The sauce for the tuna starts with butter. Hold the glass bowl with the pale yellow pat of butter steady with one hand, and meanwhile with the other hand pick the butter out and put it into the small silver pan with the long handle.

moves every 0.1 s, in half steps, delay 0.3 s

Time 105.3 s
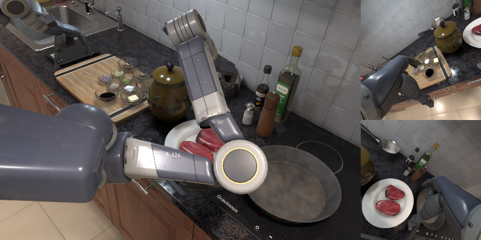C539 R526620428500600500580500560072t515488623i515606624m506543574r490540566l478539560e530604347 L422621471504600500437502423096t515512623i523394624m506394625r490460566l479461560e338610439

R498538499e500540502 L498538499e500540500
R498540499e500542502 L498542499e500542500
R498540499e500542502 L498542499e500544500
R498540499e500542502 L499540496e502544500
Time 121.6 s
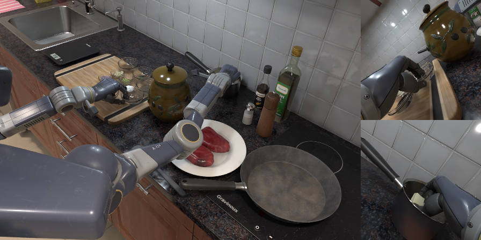C539 R554678536514583554545446571015t515525625i515567626m506543572r490540564l479539558e507653417 L453674494545579542443561446002t515462625i524445625m507446626r490458560l478460555e344673433

Rt500494500r500500501 Lt500503500i500495500m500496500
Lt500507500i500492500m500491500r500500501l500500501
Lr500501503l500500502
Lm500495499r500501504
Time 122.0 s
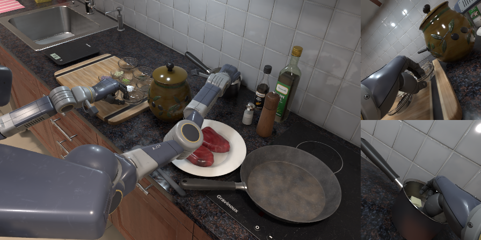C539 R554677536514583555545446571025t515519625i515575626m506543574r490540565l479539559e507653417 L453674494545579542443561446007t515465625i524444625m507444626r490458560l478460555e344673433

R497498495t500498500 Li500498500r500501503l500500502
Lt500500499r500500502
R496486493 L497492497r500500502l500500502
R496468491t500497500 L494482493
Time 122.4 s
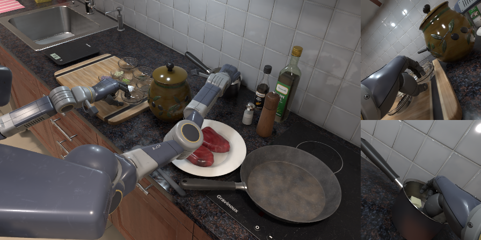C539 R554677536514583555545446571026t515519625i515576626m506543574r490540566l479539559e507653417 L453674494545579542443561446020t515471625i524437625m507436625r490459563l478460556e344673433

R493444487t500499500 L489470488l501500501
R491426482e524466481 L481462482l501501501
R489414472t500501500 L473456474
R482410461 L464452466
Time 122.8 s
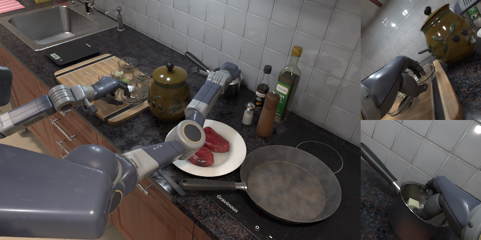C539 R554673536514583554545446571029t515516624i515576626m506543574r490540566l479539559e508652416 L453672494545579542443561446020t515471624i524436625m507436625r490460566l478460559e344673433

R472416449 L457454462
R466430439 L456456458e463484499
R465442437 L459462461
R468454446 L467468467
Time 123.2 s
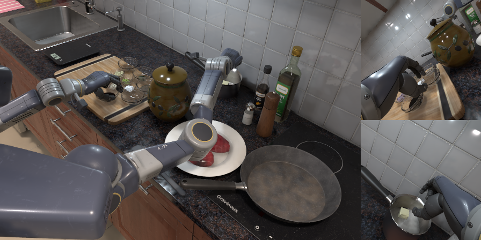C539 R551653527514583555545445571028t515517624i515577626m506543574r490540566l479539559e518644405 L445661487545579542443562446020t515471624i524436625m507436625r490460566l479461559e337670433

R476470465 L478478479
R490486484 L489492490
Re500490500
R498500499
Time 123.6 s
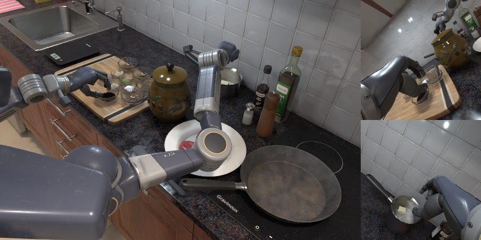C539 R545643517515582555545445571028t515517624i515577626m506543574r490540566l479539559e524642396 L439654480545579542443562446020t515471624i524436625m507436625r490460566l479461559e332668433

hold
hold
hold
hold
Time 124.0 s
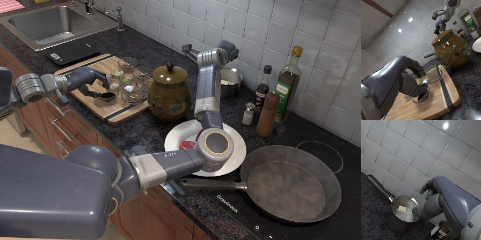C539 R544643516514583554545446571028t515517624i515577626m506543574r490540566l479539559e525640394 L438654480545579542443561446020t515471624i524436625m507436625r490460566l479461559e331667433

R498498500 L498498499
R498498500
hold
hold
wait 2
